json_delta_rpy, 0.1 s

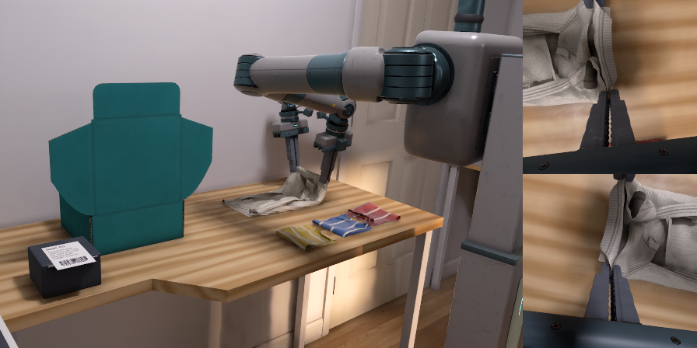R 625 -110 89, -19 -4 -98, 12 99 -6, 4. L 483 -93 88, 20 -9 -98, -12 -99 6, 4. Base. Camera -434 1235 547, 64 -71 -27, -73 -68 6

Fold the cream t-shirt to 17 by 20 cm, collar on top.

{"right": {"position": {"x": 3.1, "y": 10.7, "z": 4.3}, "rotation": {"roll": 0.3, "pitch": 0.2, "yaw": -0.6}, "grip": 0.00}, "left": {"position": {"x": 3.2, "y": 12.2, "z": 4.4}, "rotation": {"roll": 0.3, "pitch": 0.0, "yaw": -0.7}, "grip": 0.00}}
